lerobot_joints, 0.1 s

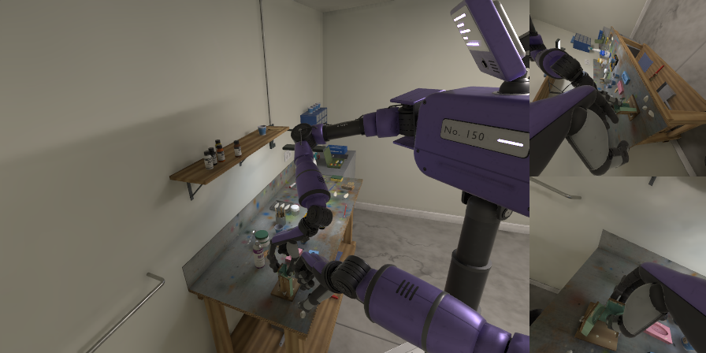R joints 79 45 -119 113 -150 80 -34, 694 -371 105, 17 13 -98, 62 -79 0, 39, tips 26 49 218, 42 115 219, 11 115 220, -17 70 116, -37 69 104. L joints 66 24 -87 93 -98 37 109, 716 -104 209, 50 -29 -82, 50 87 0, 35, tips 27 -40 206, 27 -124 208, 11 -76 130, -17 -70 116, -38 -68 104. Torso joints 787. Camera 1010 557 1015, -26 -88 -40, -94 32 -9
{"right_j1.pos": 79.3, "right_j2.pos": 44.6, "right_j3.pos": -118.8, "right_j4.pos": 112.9, "right_j5.pos": -150.2, "right_j6.pos": 80.4, "right_j7.pos": -34.5, "right_grip.pos": 23, "right_thumb_x.pos": 26.3, "right_thumb_y.pos": 49.4, "right_thumb_z.pos": 217.8, "right_index_x.pos": 41.8, "right_index_y.pos": 114.8, "right_index_z.pos": 219.3, "right_middle_x.pos": 10.8, "right_middle_y.pos": 115.0, "right_middle_z.pos": 219.6, "right_ring_x.pos": -17.1, "right_ring_y.pos": 70.4, "right_ring_z.pos": 115.5, "right_little_x.pos": -37.4, "right_little_y.pos": 68.6, "right_little_z.pos": 104.2, "left_j1.pos": 65.7, "left_j2.pos": 23.6, "left_j3.pos": -86.5, "left_j4.pos": 93.1, "left_j5.pos": -97.7, "left_j6.pos": 37.0, "left_j7.pos": 109.5, "left_grip.pos": 21, "left_thumb_x.pos": 26.8, "left_thumb_y.pos": -39.7, "left_thumb_z.pos": 206.0, "left_index_x.pos": 26.5, "left_index_y.pos": -124.3, "left_index_z.pos": 207.7, "left_middle_x.pos": 10.7, "left_middle_y.pos": -76.4, "left_middle_z.pos": 129.7, "left_ring_x.pos": -17.4, "left_ring_y.pos": -70.4, "left_ring_z.pos": 115.5, "left_little_x.pos": -37.7, "left_little_y.pos": -68.3, "left_little_z.pos": 104.0, "t1.pos": 787.4}

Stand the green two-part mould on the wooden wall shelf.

{"right_j1.pos": 79.3, "right_j2.pos": 44.7, "right_j3.pos": -118.8, "right_j4.pos": 112.9, "right_j5.pos": -150.2, "right_j6.pos": 80.3, "right_j7.pos": -34.5, "right_grip.pos": 22, "right_thumb_x.pos": 26.4, "right_thumb_y.pos": 51.9, "right_thumb_z.pos": 217.8, "right_index_x.pos": 41.9, "right_index_y.pos": 112.4, "right_index_z.pos": 219.4, "right_middle_x.pos": 10.8, "right_middle_y.pos": 112.1, "right_middle_z.pos": 219.7, "right_ring_x.pos": -17.2, "right_ring_y.pos": 70.4, "right_ring_z.pos": 115.6, "right_little_x.pos": -36.5, "right_little_y.pos": 68.9, "right_little_z.pos": 104.5, "left_j1.pos": 65.7, "left_j2.pos": 23.6, "left_j3.pos": -86.5, "left_j4.pos": 93.1, "left_j5.pos": -97.6, "left_j6.pos": 37.0, "left_j7.pos": 109.4, "left_grip.pos": 21, "left_thumb_x.pos": 26.6, "left_thumb_y.pos": -39.0, "left_thumb_z.pos": 205.8, "left_index_x.pos": 26.0, "left_index_y.pos": -123.8, "left_index_z.pos": 207.8, "left_middle_x.pos": 10.5, "left_middle_y.pos": -75.7, "left_middle_z.pos": 130.1, "left_ring_x.pos": -17.8, "left_ring_y.pos": -70.5, "left_ring_z.pos": 114.9, "left_little_x.pos": -36.9, "left_little_y.pos": -68.4, "left_little_z.pos": 103.9, "t1.pos": 787.4}
